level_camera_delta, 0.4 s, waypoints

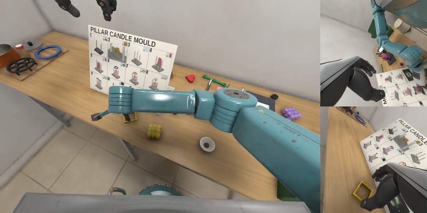R -140 462 308, 0 100 0, -24 0 97, 68, tips 15 5 124, 21 89 125, 4 89 125. L -141 101 310, 4 89 46, -99 0 10, 54, tips 15 -12 124, 21 -81 125, 4 -82 125. Base. Head 2 54. Camera 520, 0 81 58, 100 0 0

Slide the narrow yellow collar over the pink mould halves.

R501542500500499500501t500500500i500499500m500500500 L500500500t500500500i500500500m500500500 B500500500
